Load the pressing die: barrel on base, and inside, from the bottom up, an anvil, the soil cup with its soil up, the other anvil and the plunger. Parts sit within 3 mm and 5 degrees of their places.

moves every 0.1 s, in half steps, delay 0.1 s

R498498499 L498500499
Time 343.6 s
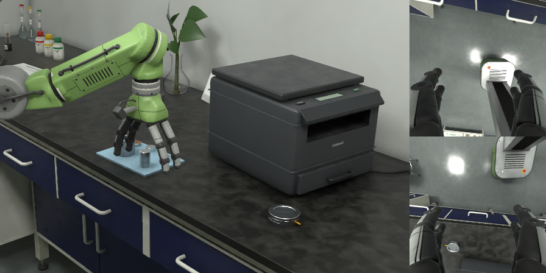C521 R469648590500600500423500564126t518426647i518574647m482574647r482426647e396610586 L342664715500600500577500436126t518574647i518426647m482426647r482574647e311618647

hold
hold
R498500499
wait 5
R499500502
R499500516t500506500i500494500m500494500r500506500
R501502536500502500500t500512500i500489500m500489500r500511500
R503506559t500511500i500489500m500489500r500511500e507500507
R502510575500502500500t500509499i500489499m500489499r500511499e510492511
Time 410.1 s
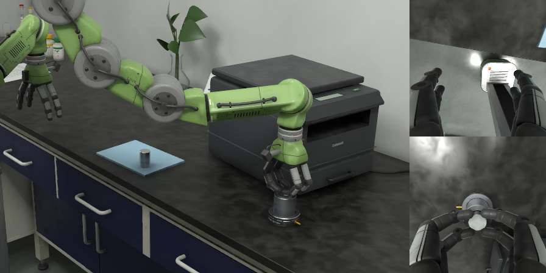C521 R553688627500600500435500576010t518486630i518513631m482512631r482487631e476623621 L375675746500600500577500436126t518574647i518426647m482426647r482574647e344633678

R498502499
hold
R496498500
hold
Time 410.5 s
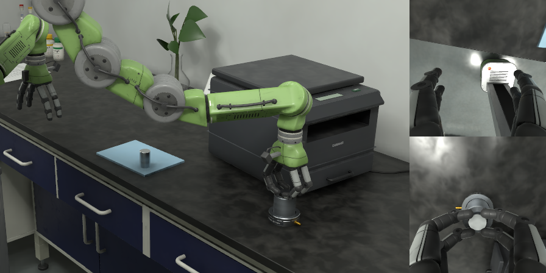C521 R553688627500600500435500576010t518486630i518513631m482512631r482487631e476624620 L375675746500600500577500436126t518574647i518426647m482426647r482574647e344633678

Rt500502499i500494496m500494497r500507496
Rt500501500i500498499m500498499r500502499
Rt500499500i500501500m500501500r500499500
Rt500498500m500502500
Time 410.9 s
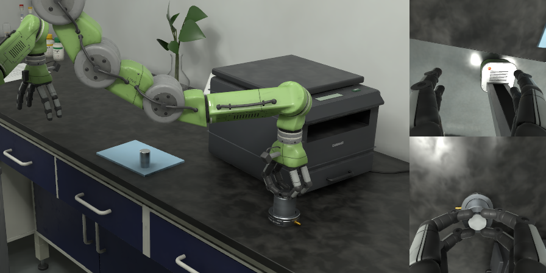C521 R553688627500600500435500576011t518486630i518513631m482512631r482487631e476624620 L375675746500600500577500436126t518574647i518426647m482426647r482574647e344633678

Rt500497500i500503500m500503500r500498500
Rt500496500i500505500m500505500r500495500
R498498499i500505500m500505500r500495500
Ri500504500r500496500
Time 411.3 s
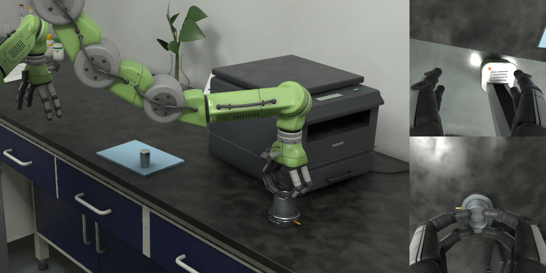C521 R553688627500600500435500576019t518482630i518517631m482517631r482483631e476624620 L375675746500600500577500436126t518574647i518426647m482426647r482574647e344633678

hold
hold
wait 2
R492480505t500498501i500502500m500502500r500498500
R484464511
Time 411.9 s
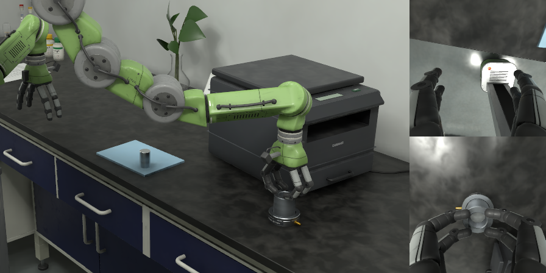C521 R553688627500600500435500576022t518481630i518519631m482519631r482481631e476624621 L375675746500600500577500436126t518574647i518426647m482426647r482574647e344633678

R461470528m500502500r500498500
R437484548
R421492561
R414496569
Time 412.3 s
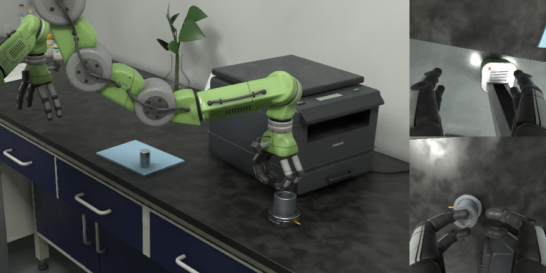C521 R544683635501600500435500576025t518479631i518521631m482521631r482479631e465629624 L375675746500600500577500436126t518574647i518426647m482426647r482574647e344633678

R411500569
R411502569
R411502569
R411500569
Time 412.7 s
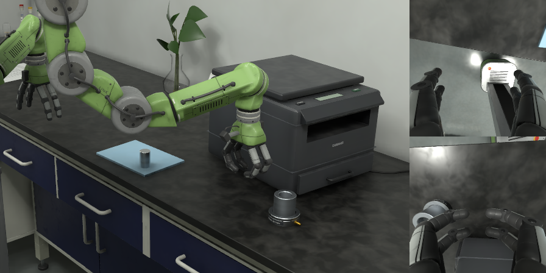C521 R525683650501600500435501576025t518479631i518521631m482521631r482479631e451635627 L375675746500600500577500436126t518574647i518426647m482426647r482574647e344633678

R410500571
R410500571
R410500571
R411500569
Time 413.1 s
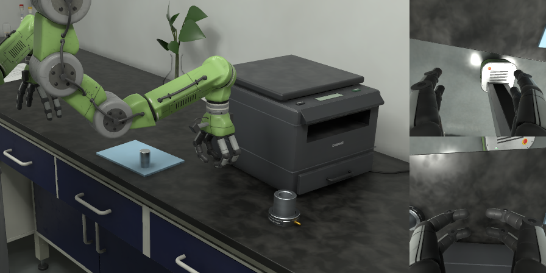C521 R506683666501600500435501576025t518479631i518521631m482521631r482479631e440637628 L375675746500600500577500436126t518574647i518426647m482426647r482574647e344633678

R411500569
R411500569
R411502569
R411502569
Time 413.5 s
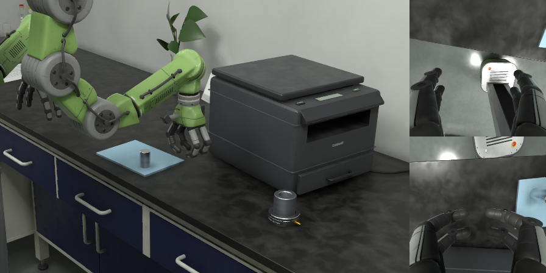C521 R487683681501600499435501576025t518479631i518521631m482521631r482479631e433639629 L374675746500600500577500436126t518574647i518426647m482426647r482574647e344633678

R412500568
R413500566
R421500561
R434500553
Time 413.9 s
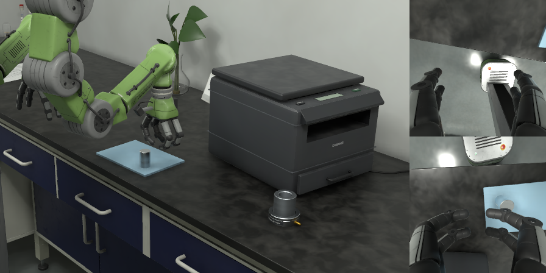C521 R469683696501600499435501576025t518479631i518521631m482521631r482479631e430640633 L374675746500600500577500436126t518574647i518426647m482426647r482574647e344633678

R454510535
R475518517
R490512505
R498504499
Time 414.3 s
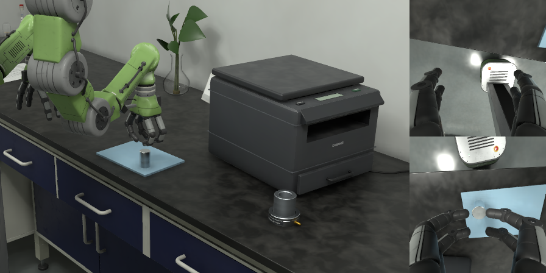C521 R460686703500600499435501576025t518479631i518521631m482521631r482479631e429641635 L374675746500600500577500436126t518574647i518426647m482426647r482574647e344633678

hold
hold
hold
hold
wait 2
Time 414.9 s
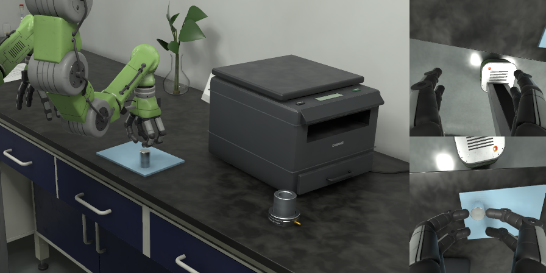C521 R460686703500600500435500576025t518479631i518521631m482521631r482479631e429641635 L374675746500600500577500436126t518574647i518426647m482426647r482574647e344633678

R502500497
hold
R499498497
hold
R498502499
R498514499
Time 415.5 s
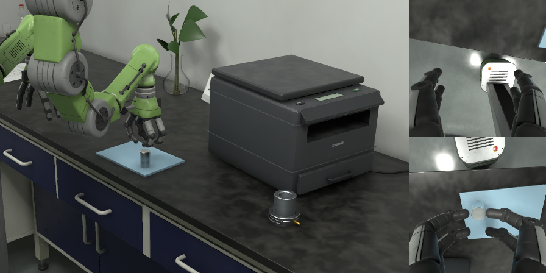C521 R461686703500600500435500576025t518479631i518521631m482521631r482479631e429641635 L374675746500600500577500436126t518574647i518426647m482426647r482574647e344633678

R497526498
R498536496
R499540497
R499536497
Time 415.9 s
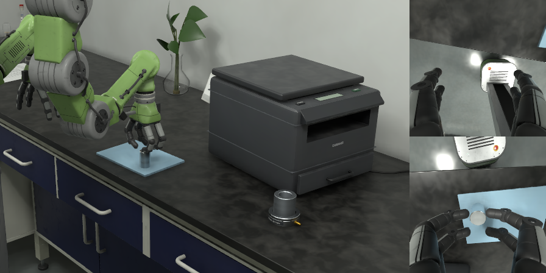C521 R460692703500600500435500576025t518479631i518521631m482521631r482479631e429642634 L374675746500600500577500436126t518574647i518426647m482426647r482574647e344633678

R498526499
R498512499
hold
hold
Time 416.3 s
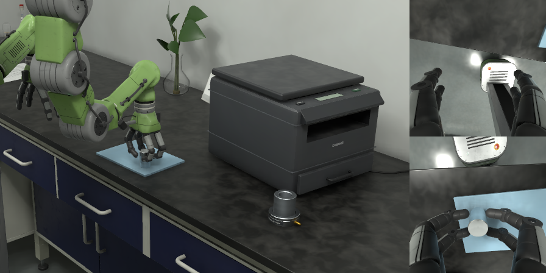C521 R460697703500600500435500576025t518479631i518521631m482521631r482479631e428643633 L374675746500600500577500436126t518574647i518426647m482426647r482574647e344633678

Rt500504500i500497500m500497500r500503500
Rt500506500i500495500m500495500r500505500
Ri500495500m500495500r500505500
Rt500504500i500495500m500495500r500505500
